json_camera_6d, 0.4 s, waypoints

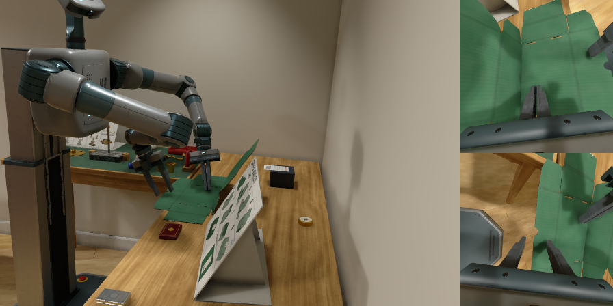R -276 157 1639, 38 88 29, 91 -30 -29, 56. L -95 151 1692, 11 96 -25, -99 14 9, 4. Base. Camera 610, 6 -96 -26
{"right": {"position": [-0.276, 0.157, 1.639], "rotation": [0.168, -0.373, 0.913, 0.909, -0.299, -0.290], "gripper": 0.056}, "left": {"position": [-0.095, 0.151, 1.692], "rotation": [-0.125, -0.239, -0.963, -0.986, 0.138, 0.094], "gripper": 0.004}, "base": [0.000, 0.000, 0.000]}

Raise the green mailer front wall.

{"right": {"position": [-0.269, 0.162, 1.638], "rotation": [0.165, -0.376, 0.912, 0.909, -0.300, -0.288], "gripper": 0.056}, "left": {"position": [-0.096, 0.157, 1.695], "rotation": [-0.103, -0.233, -0.967, -0.988, 0.135, 0.072], "gripper": 0.008}, "base": [0.000, 0.000, 0.000]}
